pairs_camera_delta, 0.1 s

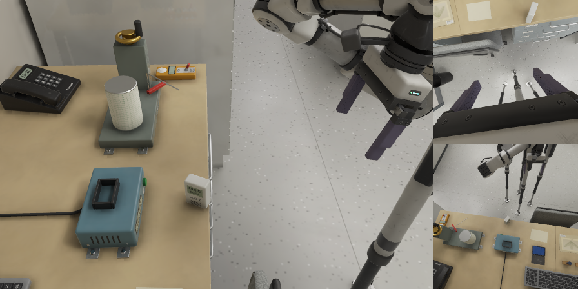R 233 -28 607, -26 74 62, -13 -66 74, 110. Camera 765, 0 -73 -68

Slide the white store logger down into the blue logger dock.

noop
